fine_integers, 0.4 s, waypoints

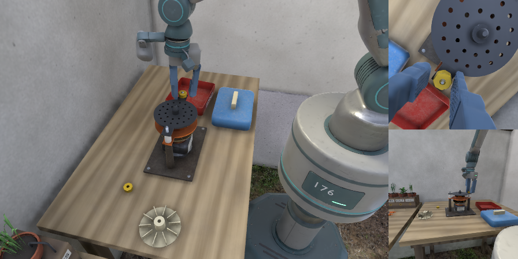R 203 -495 168, 4 -3 -100, 64 -77 5, 34. Base. Camera 711 -124 620, -61 -38 -69, -52 85 0
20291,-49471,16797,29167,10570,384,3395,0,0,0

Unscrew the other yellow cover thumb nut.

19008,-49800,16860,30813,-3991,-127,3394,-4,-9,0
